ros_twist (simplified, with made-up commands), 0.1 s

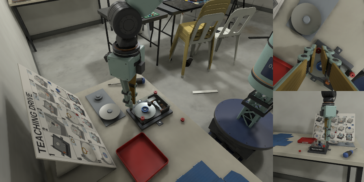R 949 -226 856, 0 0 -100, -87 -49 0, 14. Base. Camera 1180 197 1360, -39 -62 -68, -84 55 -3

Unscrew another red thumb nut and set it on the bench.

twist: {linear: {x: 0.000, y: 0.000, z: 0.000}, angular: {x: 0.01, y: 0.03, z: 1.54}}
gripper: {position: 0.008}
cmd_vel: {linear: {x: 0.000, y: 0.000}, angular: {z: 0.00}}
